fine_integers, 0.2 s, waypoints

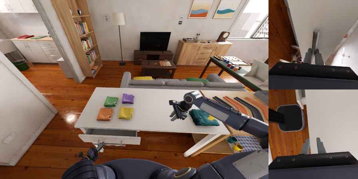R 427 -256 1001, -1 24 -97, 100 1 0, 22. L 299 279 757, 84 -50 -22, 26 0 97, 12. Base. Camera 56 5 1596, 75 4 -66, 5 -100 0
42748,-25558,100145,-20773,-20980,-2526,2163,29877,27877,75718,15343,10163,6433,1154,0,0,0

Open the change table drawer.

42732,-25564,100138,-20772,-20979,-2514,2163,29276,27853,75766,15369,10170,6370,0,-9,-12,1
